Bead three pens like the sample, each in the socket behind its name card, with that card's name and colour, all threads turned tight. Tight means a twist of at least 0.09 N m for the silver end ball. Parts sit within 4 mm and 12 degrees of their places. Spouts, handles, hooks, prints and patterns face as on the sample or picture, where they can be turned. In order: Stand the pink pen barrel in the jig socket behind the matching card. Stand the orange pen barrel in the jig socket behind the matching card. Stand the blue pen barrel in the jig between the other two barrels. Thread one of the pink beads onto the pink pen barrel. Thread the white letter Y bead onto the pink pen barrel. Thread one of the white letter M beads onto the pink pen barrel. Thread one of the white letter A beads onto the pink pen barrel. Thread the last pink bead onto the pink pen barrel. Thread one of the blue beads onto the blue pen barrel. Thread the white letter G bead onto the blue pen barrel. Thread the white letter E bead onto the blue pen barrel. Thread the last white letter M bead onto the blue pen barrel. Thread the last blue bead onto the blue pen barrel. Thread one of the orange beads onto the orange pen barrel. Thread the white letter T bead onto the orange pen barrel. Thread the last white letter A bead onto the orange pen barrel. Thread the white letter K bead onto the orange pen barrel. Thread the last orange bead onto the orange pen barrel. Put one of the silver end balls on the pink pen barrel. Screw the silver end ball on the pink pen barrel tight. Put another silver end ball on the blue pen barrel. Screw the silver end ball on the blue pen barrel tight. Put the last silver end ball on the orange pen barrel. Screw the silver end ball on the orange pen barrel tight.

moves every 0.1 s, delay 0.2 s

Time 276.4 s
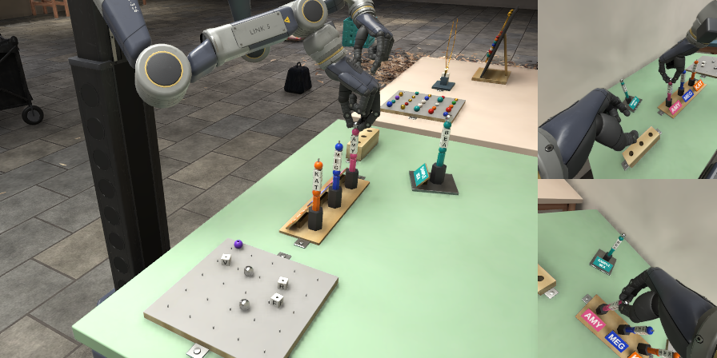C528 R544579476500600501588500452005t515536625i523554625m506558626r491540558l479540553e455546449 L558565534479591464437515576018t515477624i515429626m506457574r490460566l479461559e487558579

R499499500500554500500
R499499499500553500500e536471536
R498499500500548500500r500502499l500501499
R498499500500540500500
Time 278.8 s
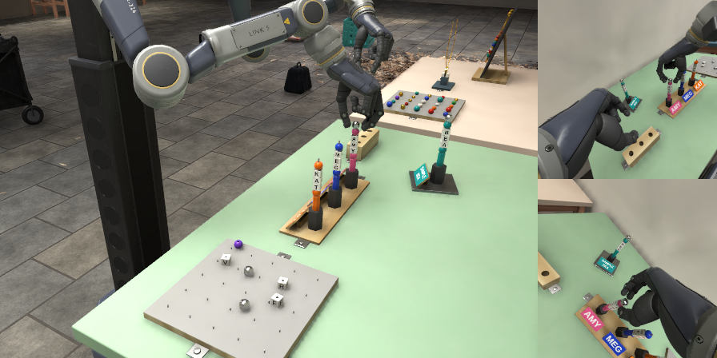C528 R544579476499600500599501487021t515529625i523565626m507565626r490541564l479539559e451547445 L558565534479591464436515576018t515477624i515429626m506457574r490460566l479461559e487558579

R499499499501452500500
R499499498501453500500
R500499498501453500500
R500499500500452500500
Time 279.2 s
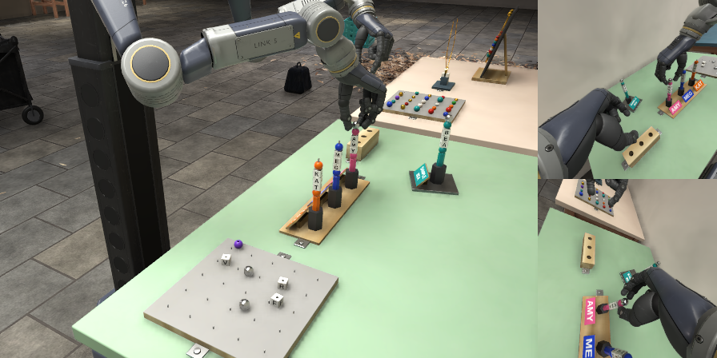C528 R544579476500600499584501555021t515529625i523565626m507565626r490540566l479539559e451543436 L558565534479591464436515576018t515477624i515429626m506457574r490460566l479461559e487558580

R499499500500452500500
R499498500501456500500
R499498501501464500500
R499498501500476500500
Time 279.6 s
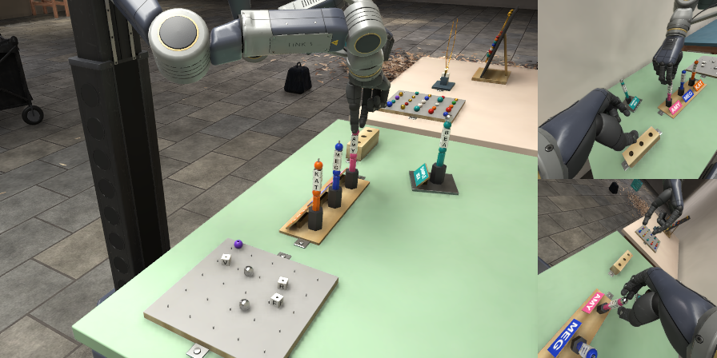C528 R544579475500600499528501596021t515529625i523565626m507565626r490540566l479539559e463532436 L558565533479591464437515576018t515477624i515429626m506457574r490460566l479461559e487558579

R498499500500489500500
hold
hold
R498499499
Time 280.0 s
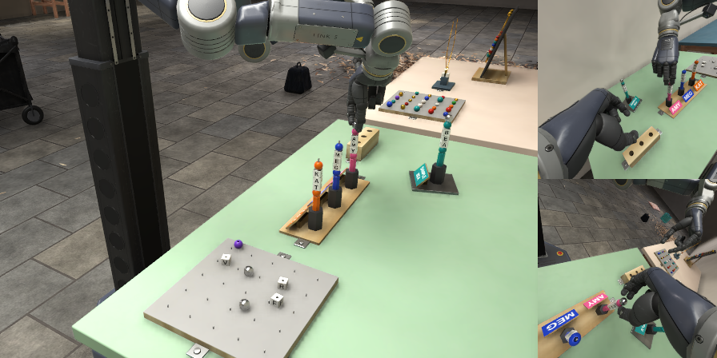C528 R544579476499600500499500600021t515529625i523565626m507565626r490540566l479539559e473524442 L559565534479591464437515576018t515477624i515429626m506457574r490460566l479461559e487558579

hold
Rt500505500i500495500m500495500
R499499500500501499500t500506500i500494500
R498499500500502499500t500506500i500494500m500494500
R498500499500503500500t500505500i500494500m500494500
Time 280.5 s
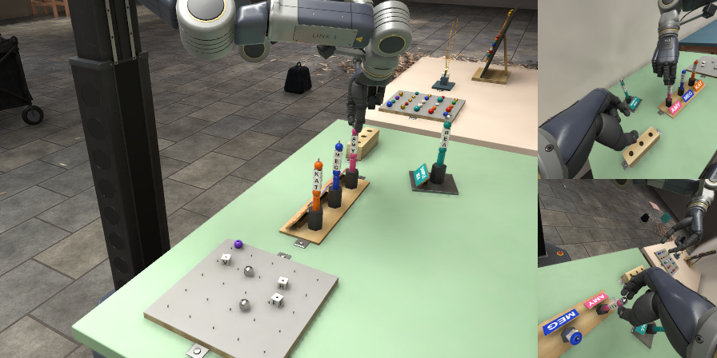C528 R544579476500600500499500600016t515532625i524562626m507562626r490540566l479539559e473524442 L558565534479591464437515576018t515477624i515429626m506457574r490460566l479461559e487558579

R498500499500505500500t500500499i500498500m500494500
R498500500500514500500t500500499i500499499m500494499e488509489
R498500500500526500500t500503499i500496499m500498499
R498500499500539500500t501509498i499495499r500501499l500500499
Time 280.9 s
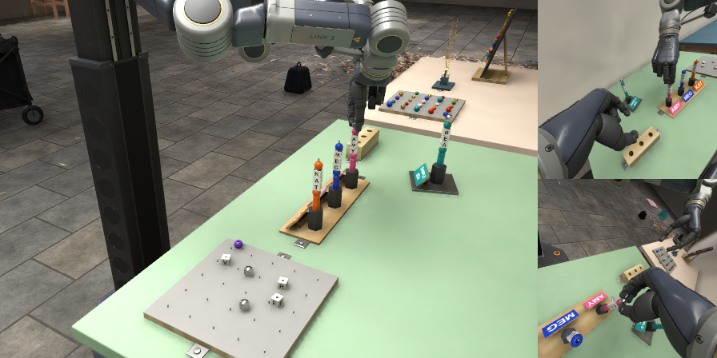C528 R544579476500600500504500600008t515534625i524559626m507556626r490540566l479539559e471525441 L558565534479591464437515576018t515477624i515429626m506457574r490460566l479461559e487558579

R497500499500547500500t502512497i499494498m499498498r500500497l501500497
R497500500500550500500m499497498
R498499501500550499500i499493498m500496498r500500497l501501497
R499499502500549499500r500500497
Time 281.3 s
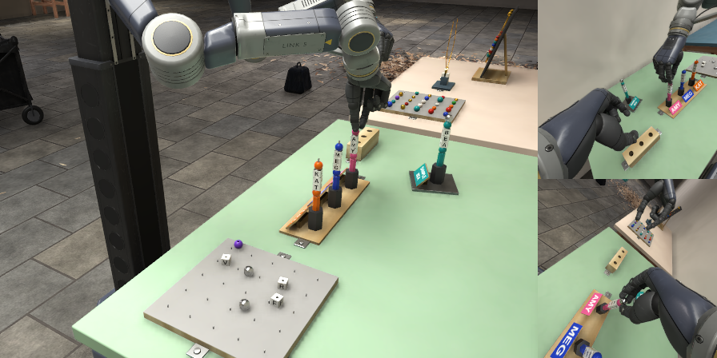C528 R544579475499600499554501584006t514535624i524557626m506555625r490540565l479539558e458535434 L558565533479591464437515576018t515477624i515429626m506457574r490460566l479461559e487558579

R499499502500549500500m500497499l500500498
R499499501500550500500r500500497l500500498e500510518
R500500500500552500500
R500500500500552500500t504510498r499500497l500501498
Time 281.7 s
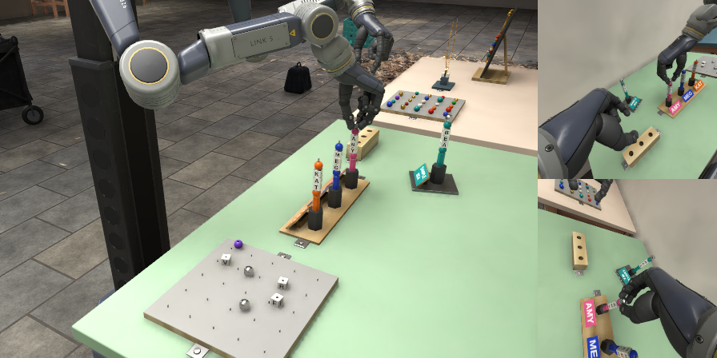C528 R544579476500600500597500526005t514536624i525557626m507555625r491540561l479540555e449545437 L558565534479591464437515576018t515477624i515429626m506457574r490460566l479461559e487558579

R499500500499552500500
R499499500499546500500
R499499500499536501500t504510497i498493497r500501498l500501498e525488520
R499499500499522501500
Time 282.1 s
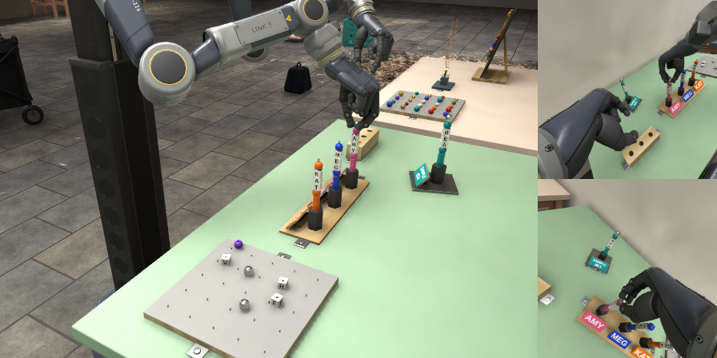C528 R544579476500600501588500452005t514536625i525557626m506555625r490540558l479541553e455546448 L558565534479591464437515576018t515477624i515429626m506457574r490460566l479461559e487558579

Rt504509497r500501499
R498499499500502500500t504507498i498493498m500498499r500502500l500500501
Rr500502501
Rt504508498r500501501
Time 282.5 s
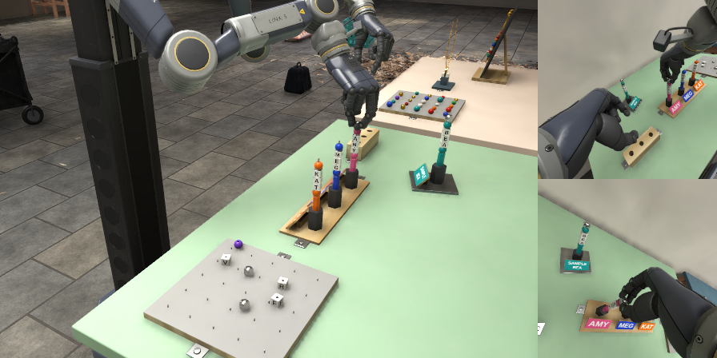C528 R544579476500600500565500424005t514536625i525557626m506555625r490541557l478542551e461543454 L559565534479591464436515576018t515477624i515429626m506457574r490460566l479461559e487558579

Rt504513496i497491497m500496498
R499500500500502500500t505518494i497488496m499494497
R499500500500503500500r500501499
R499499500500503500500l501500499
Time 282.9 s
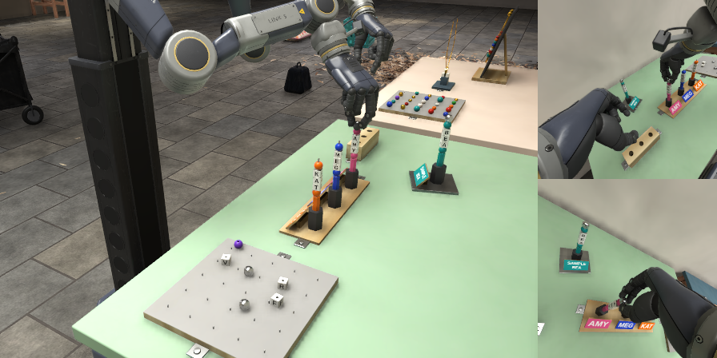C528 R544579476500600500565500424005t515536625i524558626m507554625r490542558l478541552e462543454 L558565534479591464437515576018t515477624i515429626m506457574r490460566l479461559e487558579

R498499499500502500500i497487495m500496498
R498500499500503500500
R499500500500506500500
R499499500500510500500
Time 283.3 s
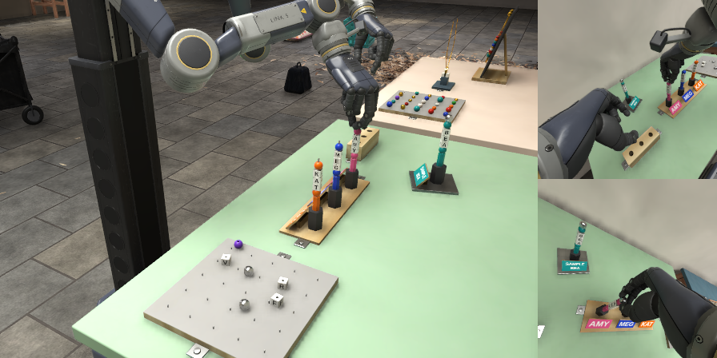C528 R544579476500600500562500422003t515537624i525558627m506553624r490543557l479541551e462543455 L558565534479591464437515576018t515477624i515429626m506457574r490460566l479461559e487558579

R499499500500512500500i497486495m500498499r499500499
R499499500500513500500
R499499500500514500500
R499499500500514500500
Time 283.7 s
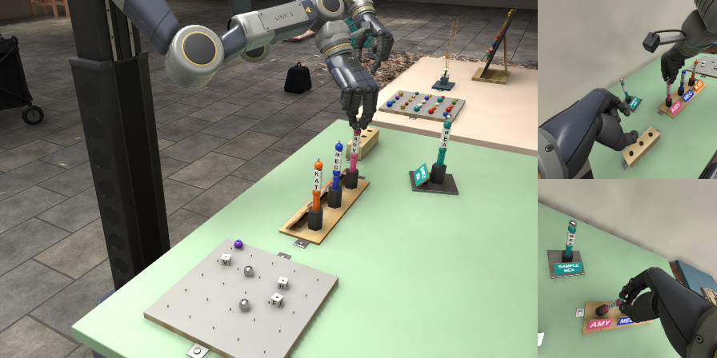C528 R544579476500600500551500414003t515537624i525558626m506553624r490543556l479541551e465541458 L558565534479591464437515576018t515477624i515429626m506457574r490460566l479461559e487558579

R499499499500513500500
R499499499500513500500
R499499500500513500500
R499499500500513500500
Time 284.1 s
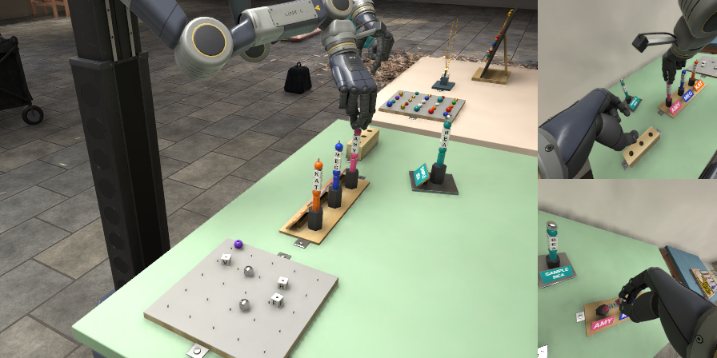C528 R544579476500600500532500405004t515537624i525558626m506553624r490543556l478541551e468538462 L558565534479591464437515576018t515477624i515429626m506457574r490460566l479461559e487558579

R499499500500513500500
R499499500500513500500
R499500499500513499500
R499499499500513499500i496486494
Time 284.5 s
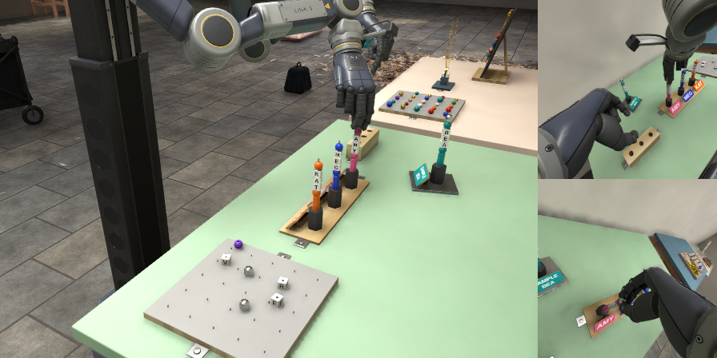C528 R545579476500600500513500401004t515537624i525558626m506553624r490543556l478541551e472535467 L558565534479591464437515576018t515477624i515429626m506457574r490460566l479461559e487558579

R498499500500513500500
R499499500500513500500
R499499500500509500500
hold
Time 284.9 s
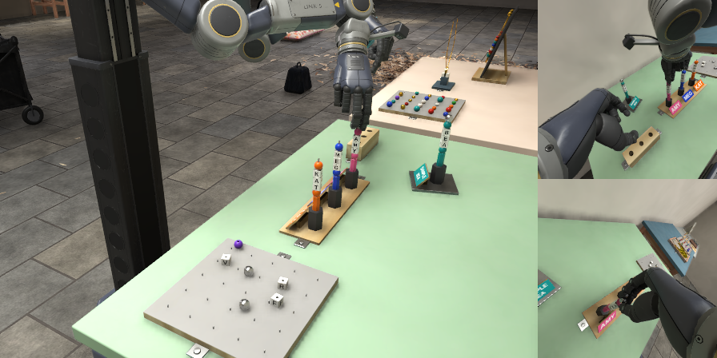C528 R545579476500600500493500400003t514537624i525557626m506553624r490543556l478541551e475531471 L558565534479591464437515576018t515477624i515429626m506457574r490460566l479461559e487558579

hold
R498499499500500500500t505515495i496487495m500498500
Rt502507498i498494498m500499500
Rt500499500i501500500m500500499
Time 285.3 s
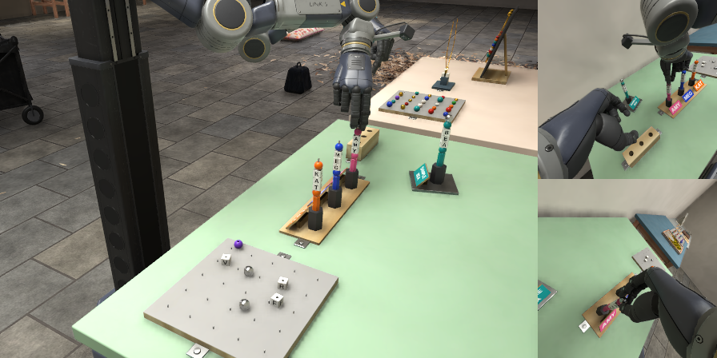C528 R545579476500600500485500401004t514537624i525557626m506553624r490543556l478541551e476529473 L558565534479591464437515576018t515477624i515429626m506457574r490460566l479461559e487558579

Rt500498500i501501500m500502500
Rt500497500i500503500m500503500
Rt500497500i500504500m500504500
Rt501494500i499507499m500510500r500499502l500499502
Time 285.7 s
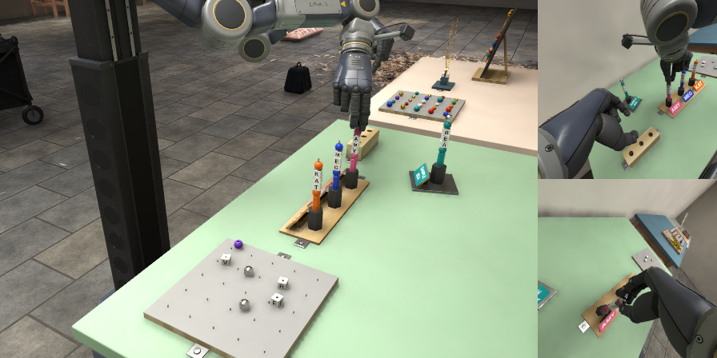C528 R545579476500600500485500401007t514535625i526559626m506554624r490543556l478541551e476529473 L558565534479591464437515576018t515477624i515429626m506457574r490460566l479461559e487558579

Rt501496500i499505500r500499504l500498505
Ri499502500r501497505l500499504
Ri499500500m500502501r500499506
Rm500500501l501500502
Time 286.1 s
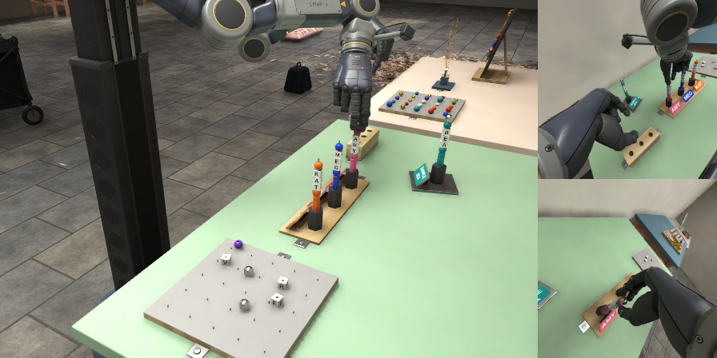C528 R545579476500600500485500401020t515529625i525565626m506563624r490542558l478540553e476529473 L558565534479591464437515576018t515477624i515429626m506457574r490460566l479461559e487558579

Rr500501503
Rr500500502l500500502
Rl500500502
Rr500499501
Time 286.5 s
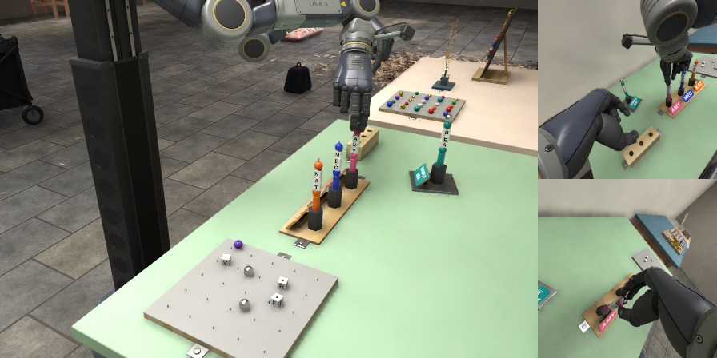C528 R545579476500600500485500401021t515529625i524565626m506564625r490541565l478540557e476529473 L558565534479591464437515576018t515477624i515429626m506457574r490460566l479461559e487558579

hold
R499499499500492500500l501500501
R499499499500480500500
R498500499500468500500l500499501e482522472
R497500499500459500500
R497500500501455500500i500499500
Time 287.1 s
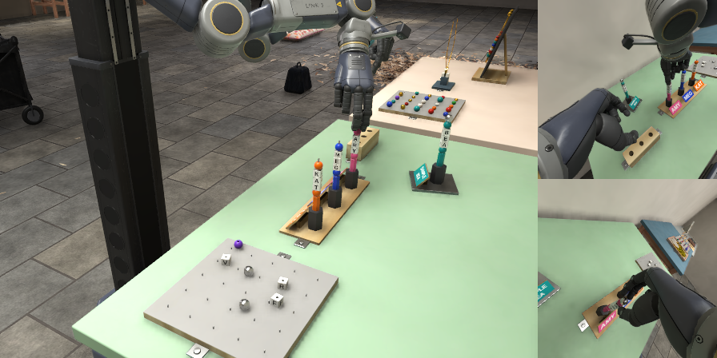C528 R545579476500600500499500400021t515529625i524565626m506564625r490540566l479540559e474532470 L559565534479591464437515576018t515477624i515429626m506457574r490460566l479461559e487558579

R497500500501454500500
R498499500500454500500
R498499500500454499500e472512470
R498499500500459499500
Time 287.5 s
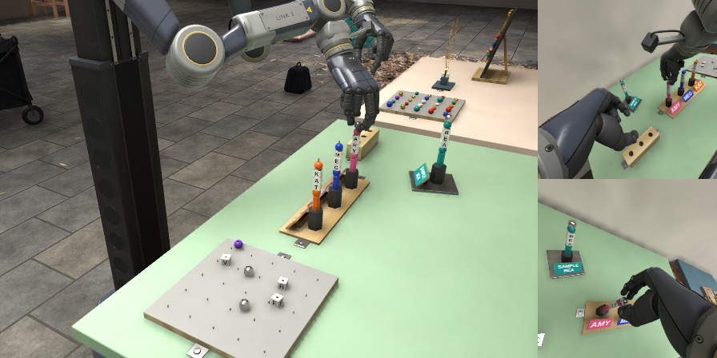C528 R544579476500600500560500420020t515529625i524564626m506564625r490540566l478539560e463542456 L558564533479591464437515576018t515477624i515429626m506457574r490460566l479461559e487558579

R498500499500467500500
R498500499500479500500
R499499499
hold
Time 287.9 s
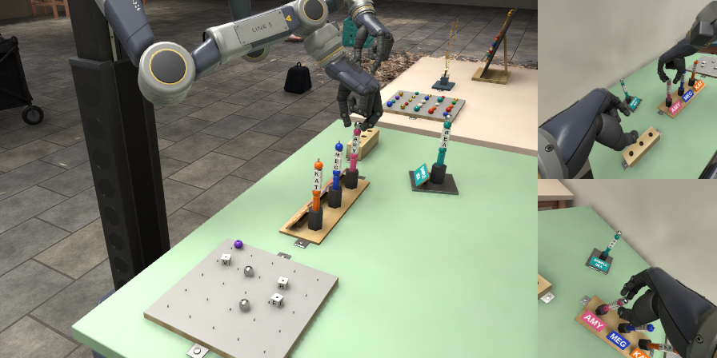C528 R544579476500600500595500468020t515529625i524564626m506564625r490540566l478539560e453546445 L558565534479591464437515576018t515477624i515429626m506457574r490460566l479461559e487558579

R499499500
R498499500500500500500
hold
Rt500503500i500497500m500498500
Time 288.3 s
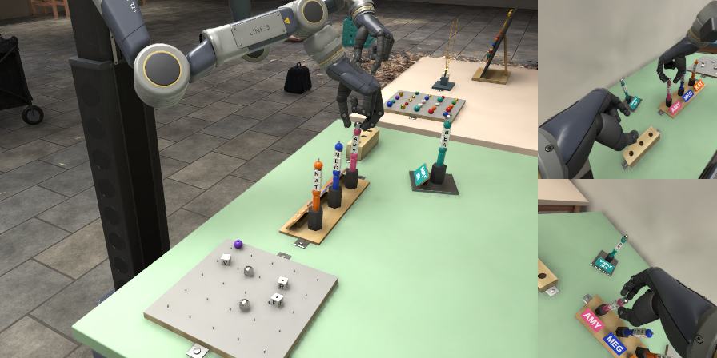C528 R544579476500600500597500475020t515529625i524564626m506564625r490540566l478539560e452547444 L558565534479591464436515576018t515477624i515429626m506457574r490460566l479461559e487558579

R500500499t500506500i500494500m500495500
R501500499500501500500t500506500i500493500m500495500
R501499499t500506500i500493500m500494500
R500499499500501500500t500505500i500493500m500494500
R499499500500502500500t500501499i500498499m500494499
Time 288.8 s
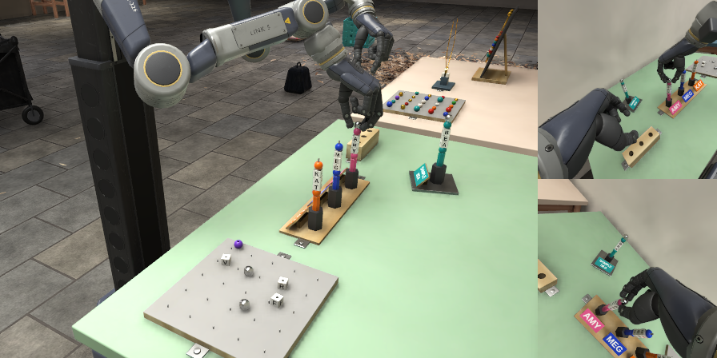C528 R545579476500600500597500474011t515534625i524559626m506560626r490540566l478539560e452546444 L558565534479591464437515576018t515477624i515429626m506457574r490460566l479461559e487558579

R498500500t500505498i499496498m500498499
R498500499500501500500t501515495i498493497m500496497r500501499l501501498
R498499499500501499500t502521493i498490497m500494496r500500497
R499499500500502499500l501501497
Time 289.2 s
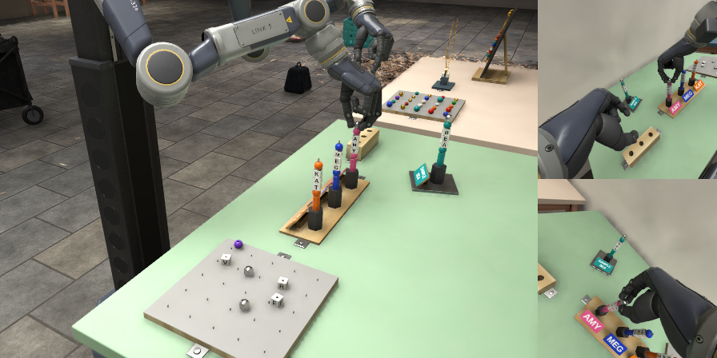C528 R545579476500600500596500473007t515533625i524556626m506556626r490540566l478539560e453546445 L558565534479591464437515576018t515477624i515429626m506457574r490460566l479461559e487558579

R499499500t502518494m499493497r500500497
R499499499500501500500r500500497l500500498
R499499499500502500500r500500497l500500498
R499499500500507500500
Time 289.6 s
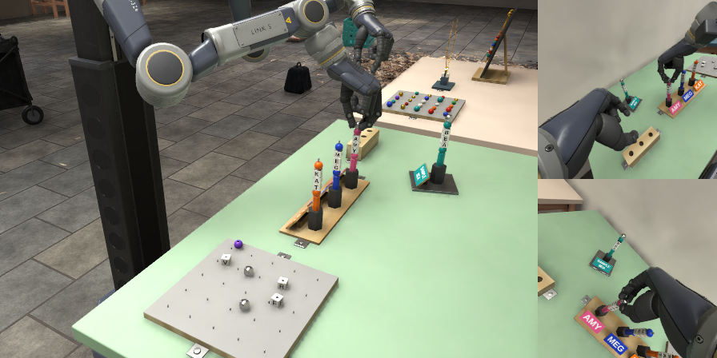C528 R545579476500600500596500470004t514536624i525555626m506557625r490540562l479540556e452546445 L558565534479591464437515576018t515477624i515429626m506457574r490460566l479461559e487558579

R499499500500513500500t503518494i497490496m500492496r500501497l500501498
R499499500500517500500
R499499500500519500500t504518494r500501497l500501498
R499499500500519500500
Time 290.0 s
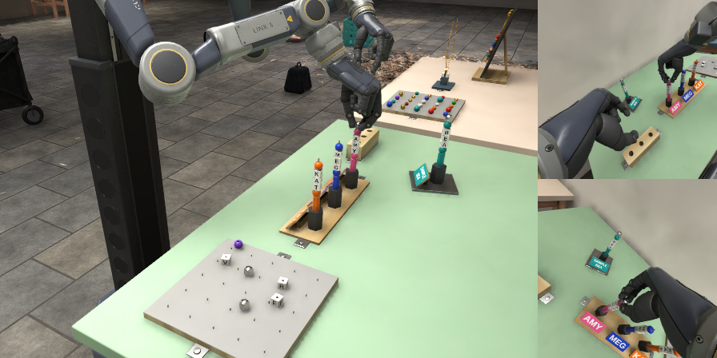C528 R545579476500600500592500461004t514537624i525555626m506557625r490540560l479540554e454546447 L558565534479591464437515576018t515477624i515429626m506457574r490460566l479461559e487558579

R499499500500518500500t505518493r500501498l500501498
R498499500500518500500
R498499500500518500500
R499499500500519500500r499502499e514491510
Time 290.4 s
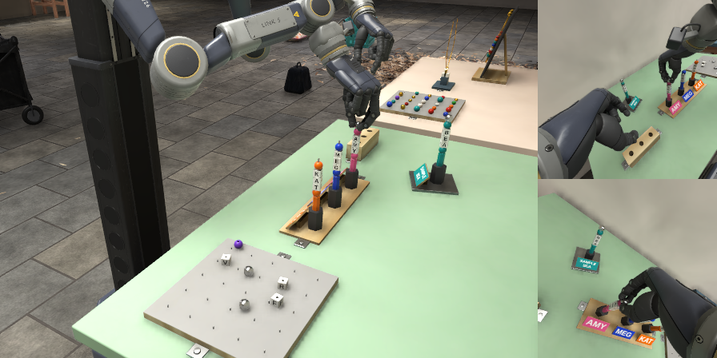C528 R545579476500600500577500437004t514536625i525554626m506557625r490541557l478541552e458545452 L558565534479591464437515576018t515477624i515429626m506457574r490460566l479461559e487558579

R499499500500519500500
R499499500500518500500
R499499500500518500500
R499499500500518500500
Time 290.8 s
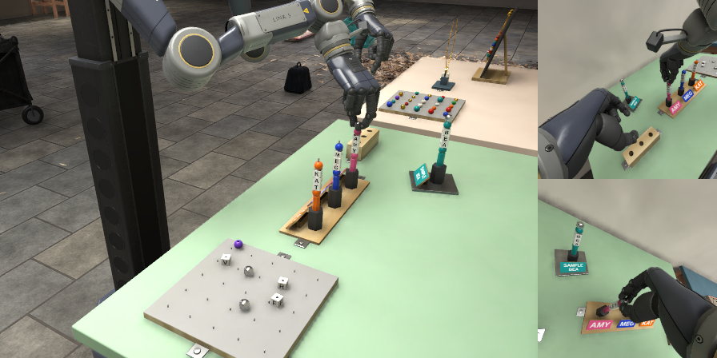C528 R545579476500600500557500417004t514536624i525554626m506556625r490543556l478542551e464542457 L558565534479591464437515576018t515477624i515429626m506457574r490460566l479461559e487558579

R499499500500518500500
R499499499500518500500
R499499499500518500500
R499499500500513500500
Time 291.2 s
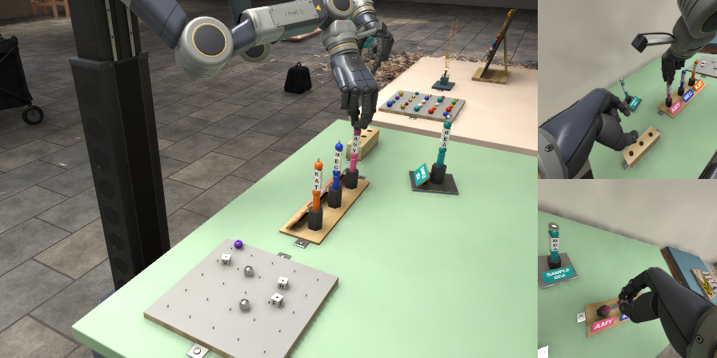C528 R545579476500600500532500405004t514536624i525554626m506556625r490543555l478542551e468538463 L558565534479591464437515576018t515477624i515429626m506457574r490460566l479461559e487558579

hold
R499499499500501500500t506518493i497490496
hold
Rt505517495i497491497m499493497
